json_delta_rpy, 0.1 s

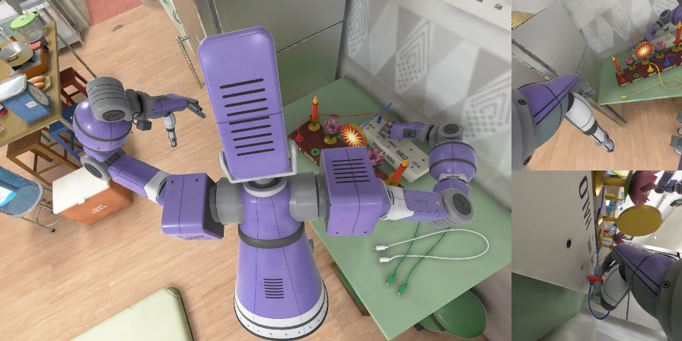R 487 -461 79, 87 13 -47, -14 99 3, 1, tips 17 35 105, 18 57 108, 7 45 63, -10 43 55. L 267 218 429, 0 0 -100, -82 57 -1, 96, tips 15 12 123, 21 -106 124, 4 -106 125, -13 -107 122. Base. Camera -176 -69 924, 50 15 -85, 2 -99 -17

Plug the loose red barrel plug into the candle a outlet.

{"right": {"position": {"x": -0.2, "y": 0.0, "z": -2.2}, "grip": 0.00}}
